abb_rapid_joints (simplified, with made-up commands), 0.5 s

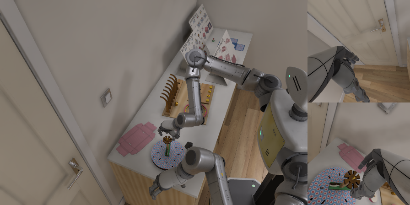R joints 89 50 -109 126 45 -82 134, 596 -145 194, 0 0 -100, 89 -46 0, 42, tips 12 10 134, 16 90 135, 7 47 80, -10 43 71. L joints 70 72 -50 137 65 -100 92, 569 251 414, 0 0 -100, -96 -29 0, 104, tips 9 10 133, 25 -112 135, 6 -113 135, -11 -113 131. Torso joints 803. Base. Camera 531 625 1310, 11 -68 -73, -99 -8 -7
T_ROB_R: MoveAbsJ [89.4,50.1,-108.7,126.1,45.4,-81.5,134.5], v10, fine, tool0;
T_ROB_R: g_MoveTo 42.1;
T_ROB_R: Set_thumb [12.0,10.5,134.2];
T_ROB_R: Set_index [16.4,90.3,135.5];
T_ROB_R: Set_middle [6.9,47.3,80.0];
T_ROB_R: Set_ring [-10.4,43.3,70.8];
T_ROB_L: MoveAbsJ [70.1,71.9,-50.2,137.0,65.0,-100.5,92.3], v10, fine, tool0;
T_ROB_L: g_MoveTo 103.7;
T_ROB_L: Set_thumb [8.8,9.9,133.1];
T_ROB_L: Set_index [24.9,-112.4,134.9];
T_ROB_L: Set_middle [6.5,-112.6,135.3];
T_ROB_L: Set_ring [-11.3,-113.2,131.3];
Set_torso [803.1];
Set_base [0.0,0.0,0.0];

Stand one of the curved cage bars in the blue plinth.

T_ROB_R: MoveAbsJ [88.4,64.7,-112.7,130.0,39.6,-74.8,128.4], v300, fine, tool0;
T_ROB_R: g_MoveTo 31.8;
T_ROB_R: Set_thumb [13.5,17.9,134.2];
T_ROB_R: Set_index [16.4,80.2,135.5];
T_ROB_R: Set_middle [6.9,47.4,80.3];
T_ROB_R: Set_ring [-10.4,43.4,71.7];
T_ROB_L: MoveAbsJ [70.1,71.9,-50.2,137.0,64.9,-100.4,92.3], v10, fine, tool0;
Set_base [-0.1,0.1,0.0];
